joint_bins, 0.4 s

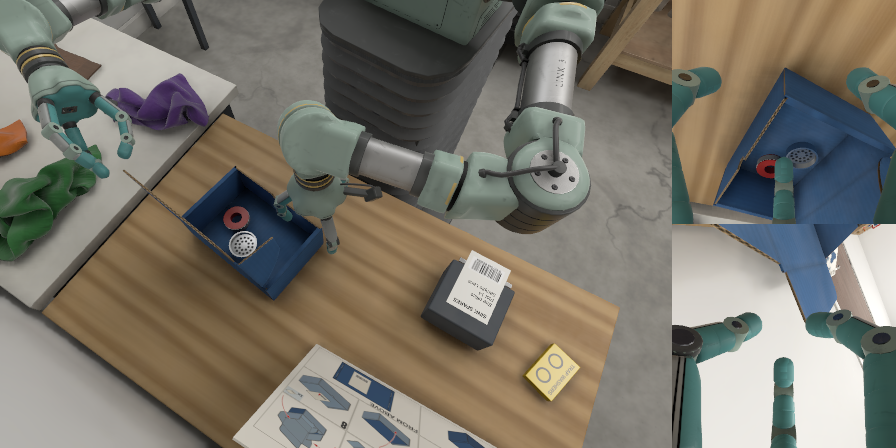R joints 70 41 -51 67 -76 76 66, 660 -172 277, 28 90 -32, -41 42 81, 40, tips 0 -28 146, 24 14 146, -24 14 146. L joints 84 26 -85 100 -133 114 94, 492 89 113, 0 0 -100, 53 85 0, 103, tips 0 60 147, 52 -30 147, -52 -30 146. Torso joints 327. Base. Camera 711 298 731, -33 -26 -90, -60 80 -1

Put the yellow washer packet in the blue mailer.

128 128 128 128 128 128 128 72 128 128 128 128 128 128 128 128 128 129 173 128 144 134 123 108 186 128 128 128 128 128 128 128 128 128 128 128 128 128
